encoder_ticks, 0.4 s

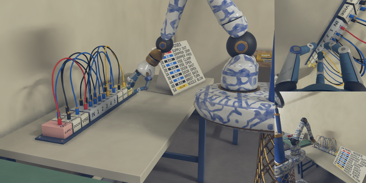R joints 2 24 -4 137 -5 -18 7, 518 -49 153, 60 -6 -80, 79 -11 60, 24, tips 0 -20 147, 17 10 146, -17 10 147. Torso joints 596. Base. Camera 110 1279 530, 27 -92 -27, -96 -27 -3
2075,2322,1999,3609,1986,1838,2130,24,0,-20,147,17,10,146,-17,10,147,596,0,0,2048

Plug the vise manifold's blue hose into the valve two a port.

done
